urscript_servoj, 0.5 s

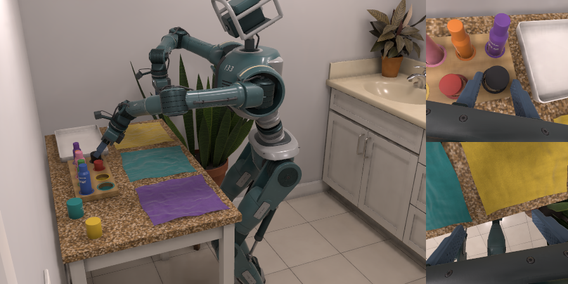R joints 110 50 -102 124 -78 86 -114, 365 -176 160, 0 0 -100, 11 -99 0, 110. L joints 94 16 -112 81 58 -52 73, 626 35 64, 61 -10 -79, -17 -99 -1, 47. Torso joints 362. Base. Camera 478 1645 785, -17 -90 -40, -98 19 -1
servoj([1.9135, 0.8746, -1.7790, 2.1594, -1.3583, 1.4986, -1.9975]) # right
rq_move(0) # right
servoj([1.6361, 0.2842, -1.9593, 1.4168, 1.0138, -0.9053, 1.2724]) # left
rq_move(146) # left
set_torso([0.362])
set_base([0.000, 0.000, 0.0000])

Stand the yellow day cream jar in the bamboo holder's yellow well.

servoj([1.9125, 0.8742, -1.7797, 2.1598, -1.3597, 1.4977, -1.9968]) # right
servoj([1.7183, 0.3660, -1.9317, 1.5889, 1.0305, -0.9940, 1.3151]) # left
set_base([0.000, 0.000, 0.0001])
